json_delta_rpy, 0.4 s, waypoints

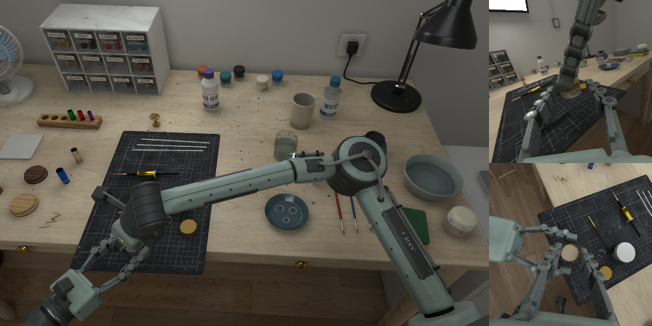R 664 7 105, 48 8 -87, 17 -99 0, 36. L 666 15 68, 18 -98 0, -98 -18 0, 62. Camera 234 84 755, 49 -45 -75, -67 -74 1

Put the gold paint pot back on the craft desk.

{"right": {"position": {"x": -0.9, "y": -0.3, "z": 18.0}, "rotation": {"roll": 0.1, "pitch": 0.0, "yaw": 0.0}, "grip": 0.26}, "left": {"position": {"x": 0.1, "y": -0.1, "z": -0.1}, "rotation": {"roll": 0.0, "pitch": 0.0, "yaw": -0.1}}}
